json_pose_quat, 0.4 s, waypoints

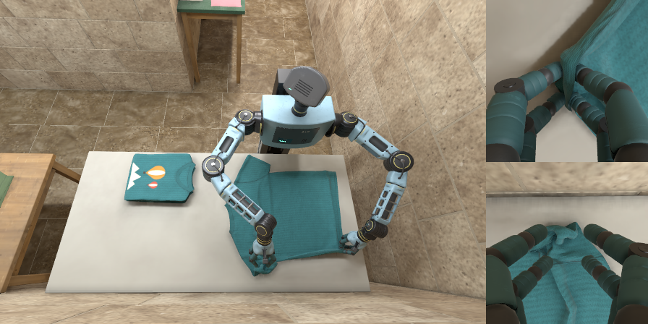R 663 -159 173, 57 0 -82, 0 -100 0, 33, tips 19 -26 131, 19 24 131, -19 24 131, -19 -23 130. L 600 275 37, 30 -30 -91, -71 -71 -1, 0, tips 19 5 132, 19 -9 132, -19 -8 133, -19 8 133. Base. Camera 662 -273 1226, -40 3 -91, 0 100 3
{"right": {"position": [0.663, -0.159, 0.173], "rotation": [0.001, 0.955, 0.000, 0.297], "gripper": 0.033, "thumb": [0.019, -0.026, 0.131], "index": [0.019, 0.024, 0.131], "middle": [-0.019, 0.024, 0.131], "ring": [-0.019, -0.023, 0.130]}, "left": {"position": [0.600, 0.275, 0.037], "rotation": [0.081, 0.901, -0.375, 0.202], "gripper": 0.000, "thumb": [0.019, 0.005, 0.132], "index": [0.019, -0.009, 0.132], "middle": [-0.019, -0.008, 0.133], "ring": [-0.019, 0.008, 0.133]}, "base": [0.000, 0.000, 0.000]}

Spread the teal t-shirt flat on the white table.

{"right": {"position": [0.683, -0.151, 0.122], "rotation": [0.001, 0.954, -0.001, 0.298], "gripper": 0.040, "thumb": [0.019, -0.029, 0.131], "index": [0.019, 0.028, 0.131], "middle": [-0.019, 0.028, 0.131], "ring": [-0.019, -0.029, 0.131]}, "left": {"thumb": [0.019, -0.035, 0.095], "index": [0.019, 0.042, 0.071], "middle": [-0.019, 0.043, 0.071], "ring": [-0.019, -0.043, 0.071]}}
